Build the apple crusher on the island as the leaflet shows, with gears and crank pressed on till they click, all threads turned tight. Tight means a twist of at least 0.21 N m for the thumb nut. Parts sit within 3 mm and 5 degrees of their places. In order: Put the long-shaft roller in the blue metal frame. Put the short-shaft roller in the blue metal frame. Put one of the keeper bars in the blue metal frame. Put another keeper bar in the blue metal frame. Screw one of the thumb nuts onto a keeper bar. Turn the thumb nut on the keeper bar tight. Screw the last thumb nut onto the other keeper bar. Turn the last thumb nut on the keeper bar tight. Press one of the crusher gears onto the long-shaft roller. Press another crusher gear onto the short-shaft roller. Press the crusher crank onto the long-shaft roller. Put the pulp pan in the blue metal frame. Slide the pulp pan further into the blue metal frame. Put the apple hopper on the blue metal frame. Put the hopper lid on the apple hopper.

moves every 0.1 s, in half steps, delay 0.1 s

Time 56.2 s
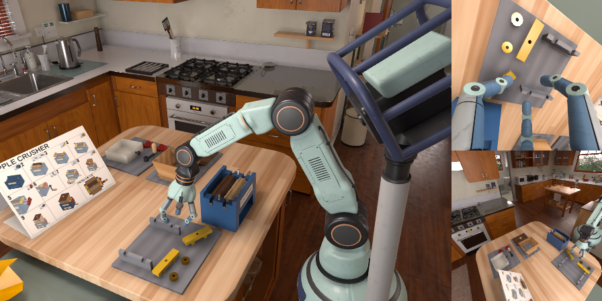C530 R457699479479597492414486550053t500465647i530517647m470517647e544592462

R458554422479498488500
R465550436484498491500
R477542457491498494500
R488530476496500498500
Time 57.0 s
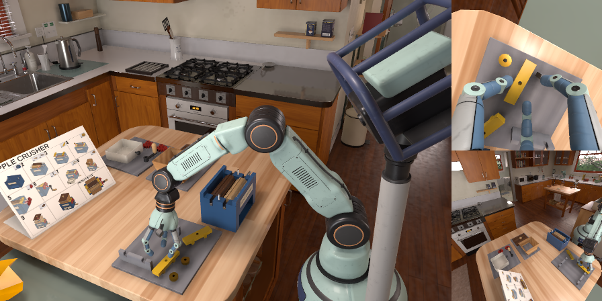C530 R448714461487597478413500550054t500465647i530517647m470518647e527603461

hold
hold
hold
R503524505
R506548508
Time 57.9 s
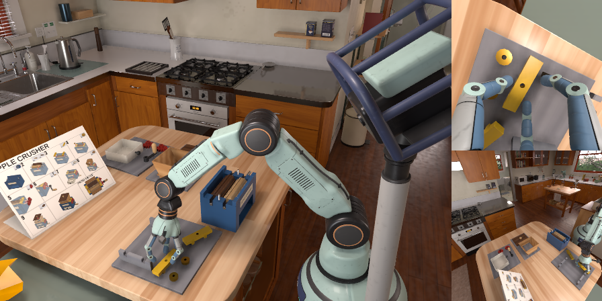C530 R449723462487597477413500550054t500465647i530517647m470518647e523607463

R500512500i500501500
Ri500503500
hold
Ri500504500
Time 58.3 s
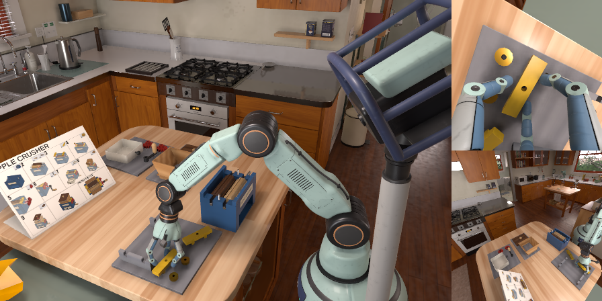C530 R449726462487597477413500549053t500465647i530515646m470518647e522608463

hold
Ri500505500
hold
Ri499506501
Rt500504501i499502501m503498501
Rt500503501i497500501m502498501
Rm502498501
Rt500503501m504498500
Rt500503501i498501500m504498500
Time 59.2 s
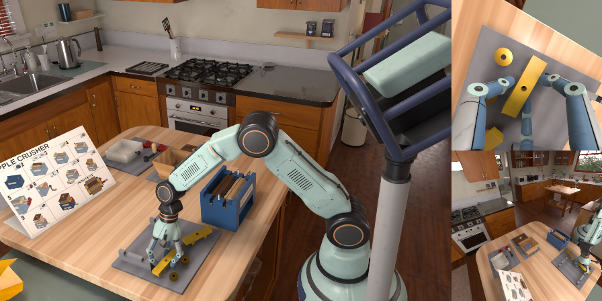C530 R449726462487597477413500549047t500468648i529514647m472516648e522608463

Rt500503501i498501500m504498499
Rt500503501i498501501m504498500
Rt500504501i497501501m504498500
Rt500504501m504498500
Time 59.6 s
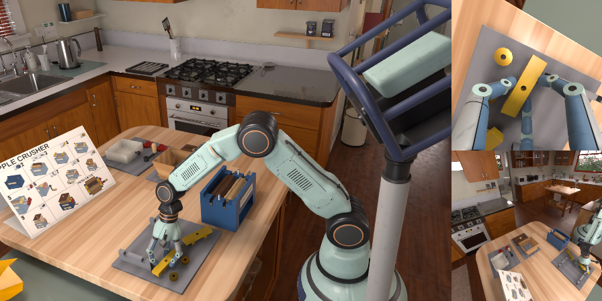C530 R449726462487597478413500549041t500472649i527514647m477514647e522608463

Rt500505500m504497499
Rt500506499m505495498
Rt500506499i497500500
Rm504494498
R498500501m504493498
R498492501
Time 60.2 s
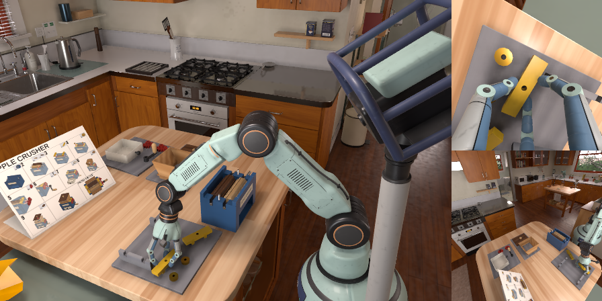C530 R449726462487597477413500549038t500474650i527514648m479513647e522608463

R500482500
R500476500m502499499
R502470499m504498498
R502452503500502500500i499499500m505498498
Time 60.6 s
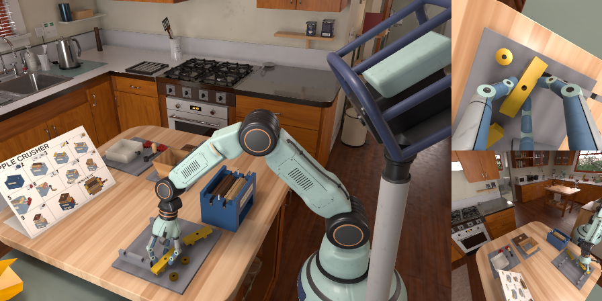C530 R449722462487597478413500550037t500474650i525515648m478513647e525606462

R504430509500504500500m505496498
R513410525500510500500i498499501m504494498
R521400544503518500500m503493498
R532402566507530503500
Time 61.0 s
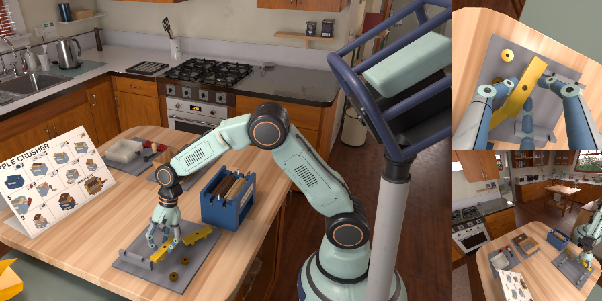C530 R450708465486597478415500553036t500475650i524515648m480514647e531600462

R542416581508538504500
R550432592512542506500
R554446601516546509500
R560458607516550509500
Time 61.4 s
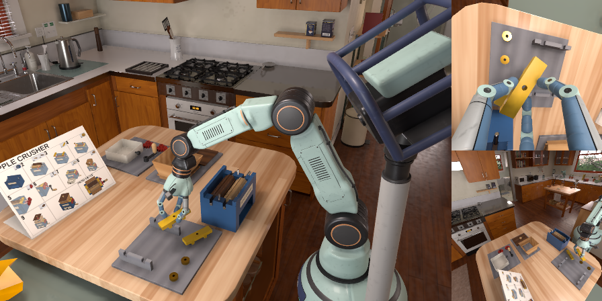C530 R460688485477597491435491576035t500474650i523515649m479512647e551589463

R563468607516550509500
R566476608512550506500
R571482609505550504500
R572488606498546501500
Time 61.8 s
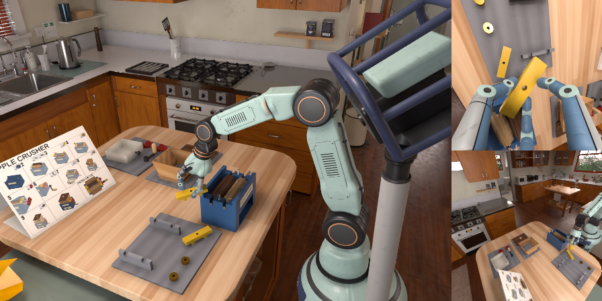C530 R472682505471595508464481591035t500474651i523515649m479512647e560585462

R575494606493546500500
R576498605487544499500
R580502607483544500500
R582508603483544500500
